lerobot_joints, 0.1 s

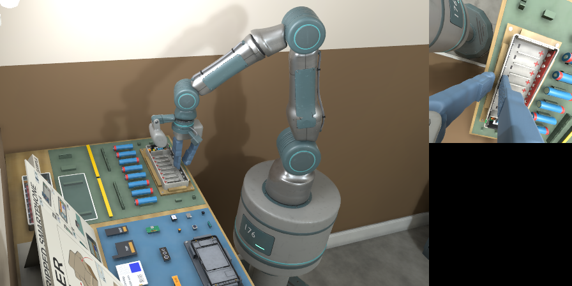R joints 40 5 128 0 46 72, 323 -240 35, 1 0 -100, 93 -36 1, 13. Torso joints 36. Base. Camera 1198 658 958, -63 -55 -55, -71 69 13
{"j1.pos": 39.5, "j2.pos": 5.4, "j3.pos": 127.8, "j4.pos": 0.2, "j5.pos": 46.5, "j6.pos": 71.8, "grip.pos": 14, "t1.pos": 36.3, "forward.pos": 0.0, "left.pos": 0.0, "turn_left.pos": 0.0}

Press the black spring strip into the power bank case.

{"j1.pos": 39.5, "j2.pos": 6.6, "j3.pos": 128.6, "j4.pos": 0.1, "j5.pos": 44.7, "j6.pos": 71.9, "grip.pos": 14, "t1.pos": 35.8, "forward.pos": 0.2, "left.pos": 0.0, "turn_left.pos": 0.0}
